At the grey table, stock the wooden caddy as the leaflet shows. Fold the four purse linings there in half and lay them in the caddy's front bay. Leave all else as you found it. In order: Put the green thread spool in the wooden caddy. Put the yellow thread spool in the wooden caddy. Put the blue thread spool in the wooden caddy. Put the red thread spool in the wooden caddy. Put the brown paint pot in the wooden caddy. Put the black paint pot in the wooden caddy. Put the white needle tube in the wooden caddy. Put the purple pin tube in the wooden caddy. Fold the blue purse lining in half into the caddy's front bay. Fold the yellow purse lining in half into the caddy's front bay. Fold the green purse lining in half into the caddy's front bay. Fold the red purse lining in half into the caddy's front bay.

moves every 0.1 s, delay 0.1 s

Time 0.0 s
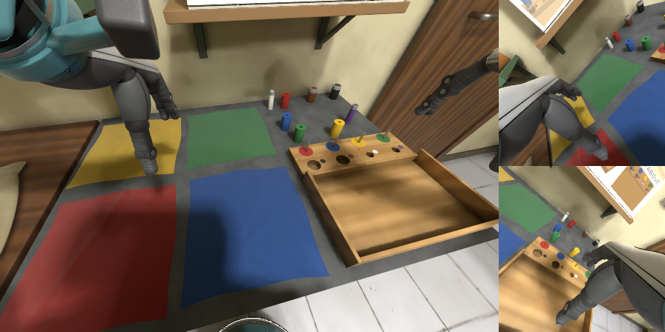C549 R572533293500600500492500600096t515488623i521606624m504606625e632524249 L469537296500600500508500400096t515512623i521394624m504394625e398497266 E495550

hold
E500491
E500467
E500434
E499401
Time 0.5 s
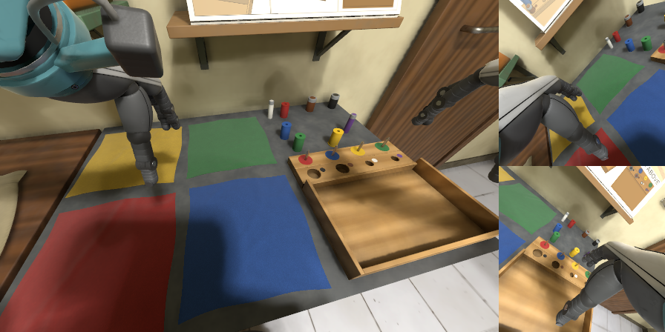C545 R572534292500600500492500600096t515488623i521606624m504606625e632525248 L469538295500600500508500400096t515512623i521394624m504394625e398498264 E495545

E499379
E499371
E499379
E499403
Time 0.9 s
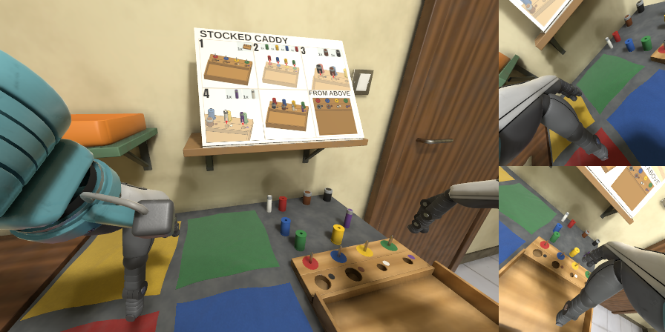C516 R572548288500600500492500600096t515488623i521606624m504606625e632539243 L469552290500600500508500400096t515512623i521394624m504394625e398512260 E495516

E500437
hold
hold
hold
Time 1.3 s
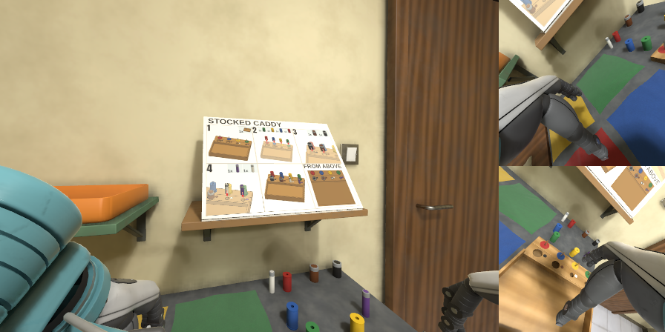C500 R572556288500600500492500600096t515488623i521606624m504606625e632547244 L469559291500600500508500400096t515512623i521394624m504394625e398520261 E495500

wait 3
E499501
E491514
E475541
E456575
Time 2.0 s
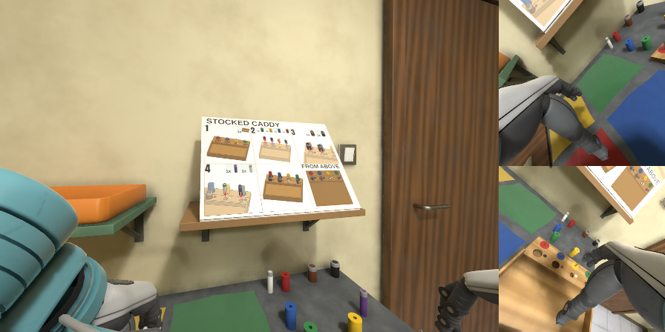C501 R571555290500600500490500600096t515488623i521606624m504606625e632546246 L468559290500600500510500400096t515512623i521394624m504394625e397519258 E494502

E439603
E430618
E432615
E444594
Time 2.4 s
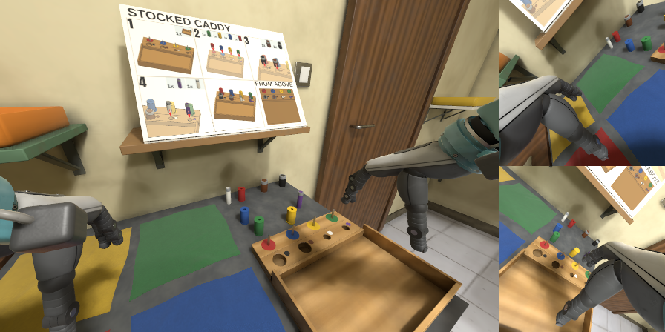C526 R551543305500600500465500594096t515488623i521606624m504606625e621534279 L451547280500600500535500406096t515512623i521394624m504394625e391507231 E479526

E464560
hold
hold
hold
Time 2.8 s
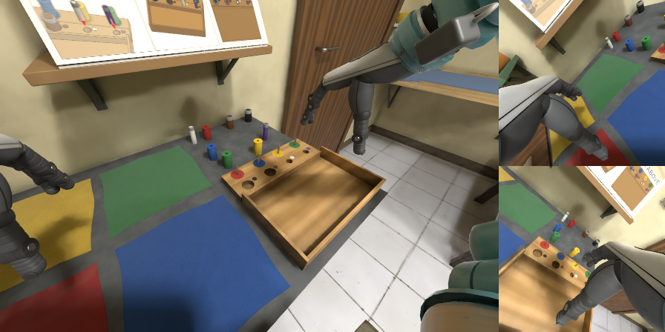C541 R538536315500600500451500587096t515488623i521606624m504606625e611527300 L443540274500600500549500413096t515512623i521394624m504394625e391500216 E470541

hold
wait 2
E499499
E484495
E455486
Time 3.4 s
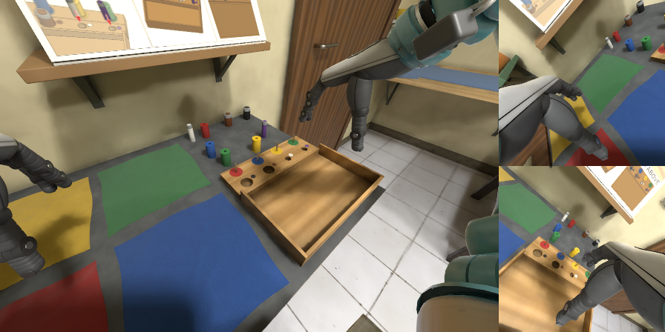C541 R537536316500600500450500587096t515488623i521606624m504606625e610527302 L443540273500600500550500413096t515512623i521394624m504394625e392500215 E470542

E422475
E396467
E387464
E397468
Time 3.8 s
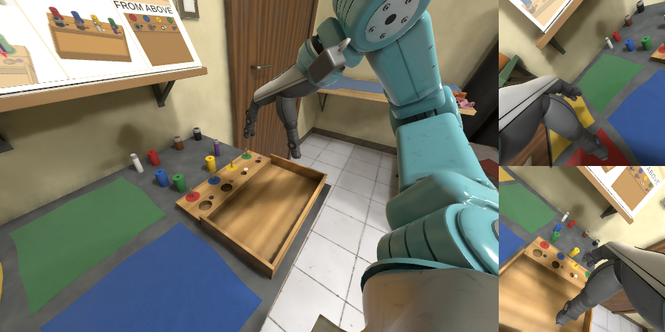C536 R511538321500600500429500570096t515488623i521606624m504606625e586529327 L432542255500600500571500430096t515512623i521394624m504394625e398502186 E454537

E426477
hold
hold
hold
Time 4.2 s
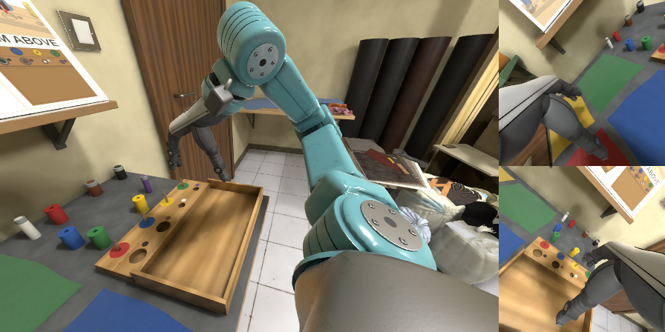C530 R475541317500600500408500539096t515488623i521606624m504606625e542532350 L425545227500600500592500461096t515512623i521394624m504394625e419505150 E433530

hold
hold
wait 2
B500496502
B501485509
